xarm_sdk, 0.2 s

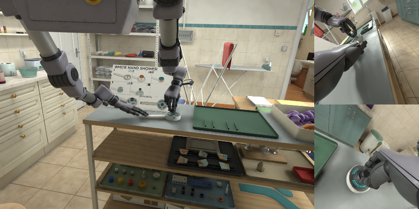R 477 -307 63, 0 0 -100, -90 44 0, 21, tips 15 29 124, 22 64 125, 5 65 125, -11 40 61, -27 38 56. L 437 -57 -9, -5 -22 -97, -12 97 -21, 30, tips 55 -104 74, 30 -143 97, 5 -153 102, -20 -144 98, -44 -120 88. Base. Camera -590 -206 459, 94 0 -33, 1 -100 3
right.set_servo_cartesian([477.0, -306.9, 62.6, 179.8, -0.1, -116.2])
right.set_gripper_position(186)
right.move_thumb(14.9, 28.7, 123.8)
right.move_index(22.0, 64.0, 125.1)
right.move_middle(5.0, 65.4, 124.9)
right.move_ring(-11.4, 40.1, 61.5)
right.move_little(-27.1, 37.5, 55.9)
left.set_servo_cartesian([437.5, -56.9, -8.9, -167.8, -4.4, -173.8])
left.set_gripper_position(261)
left.move_thumb(55.4, -103.9, 74.1)
left.move_index(30.3, -143.4, 96.6)
left.move_middle(5.0, -153.5, 101.7)
left.move_ring(-20.1, -144.2, 98.1)
left.move_little(-43.7, -119.7, 88.5)
base.move(0.0, 0.0, 0.0)

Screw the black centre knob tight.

right.set_servo_cartesian([475.4, -306.3, 61.6, 179.9, 0.2, -138.8])
right.set_gripper_position(57)
right.move_thumb(18.4, 59.1, 111.9)
right.move_index(21.0, 47.0, 119.6)
right.move_middle(5.0, 49.4, 118.4)
right.move_ring(-11.4, 40.6, 58.5)
right.move_little(-27.1, 37.5, 54.6)
left.set_servo_cartesian([434.9, -55.0, -14.8, -169.9, -4.8, -173.7])
left.set_gripper_position(128)
left.move_thumb(55.5, -103.9, 74.0)
left.move_index(30.4, -143.4, 96.7)
left.move_middle(5.0, -137.8, 116.1)
left.move_ring(-20.2, -144.4, 97.9)
left.move_little(-43.8, -122.1, 85.1)
